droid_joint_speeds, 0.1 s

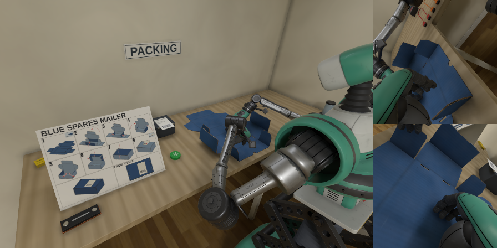R joints 52 26 -39 88 72 -81 -46, 524 -59 816, 1 0 -100, 11 99 1, 74, tips 15 1 124, 21 92 125, 4 88 124, -12 92 122, -28 93 108. L joints 26 55 -23 139 72 -72 -42, 380 110 886, 35 0 -94, 1 100 0, 76, tips 15 -4 124, 21 -95 127, 4 -96 125, -12 -98 122, -28 -101 104. Torso joints 206. Base. Camera -102 737 1456, 70 -48 -52, -55 -83 3

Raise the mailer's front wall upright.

[0.00, 0.00, 0.00, 0.00, 0.00, 0.00, 0.00, 0.26, 0.000, 0.000, 0.000, 0.000, 0.000, 0.000, 0.000, 0.000, 0.000, 0.000, 0.000, 0.000, 0.000, 0.000, 0.000, -0.05, 0.02, -0.01, -0.01, -0.03, 0.04, -0.03, 0.27, 0.000, -0.019, 0.000, 0.000, 0.000, 0.000, 0.000, 0.014, 0.000, 0.000, 0.011, 0.000, 0.000, 0.000, 0.000, 0.000, 0.000, 0.000, 0.00]
